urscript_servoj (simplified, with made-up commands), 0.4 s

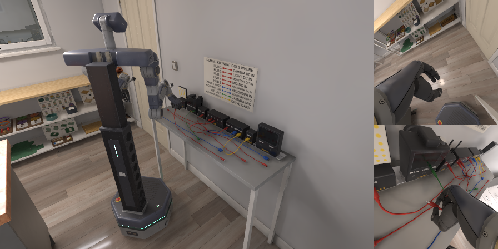R joints 3 3 -7 104 -30 -109 97, 370 -276 69, 10 13 -99, -18 -97 -15, 0, tips 18 39 104, 18 58 107, 7 45 63, -10 43 56, -22 42 51. L joints -24 10 12 106 -26 -104 66, 426 189 109, -4 -22 -97, -46 -86 21, 23, tips 15 -28 124, 23 -66 125, 6 -66 125, -10 -40 66, -21 -39 60. Torso joints 723. Base. Camera -1172 -741 835, 84 21 -49, 21 -98 -5
right: servoj([0.0438, 0.0488, -0.1187, 1.8196, -0.5188, -1.9000, 1.6962])
right: rq_move(255)
right: set_thumb([0.018, 0.039, 0.104])
right: set_index([0.018, 0.058, 0.107])
right: set_middle([0.007, 0.045, 0.063])
right: set_ring([-0.010, 0.043, 0.056])
right: set_little([-0.022, 0.042, 0.051])
left: servoj([-0.4201, 0.1792, 0.2158, 1.8510, -0.4482, -1.8078, 1.1552])
left: rq_move(195)
left: set_thumb([0.015, -0.028, 0.124])
left: set_index([0.023, -0.066, 0.125])
left: set_middle([0.006, -0.066, 0.125])
left: set_ring([-0.010, -0.040, 0.066])
left: set_little([-0.021, -0.039, 0.060])
set_torso([0.723])
set_base([0.000, 0.000, 0.0000])

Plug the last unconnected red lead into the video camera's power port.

right: servoj([0.0397, 0.1016, -0.1038, 1.7728, -0.4861, -1.9862, 1.8528])
right: set_thumb([0.023, 0.065, 0.083])
right: set_index([0.025, 0.030, 0.085])
right: set_middle([0.007, 0.044, 0.063])
right: set_ring([-0.010, 0.044, 0.055])
right: set_little([-0.021, 0.041, 0.052])
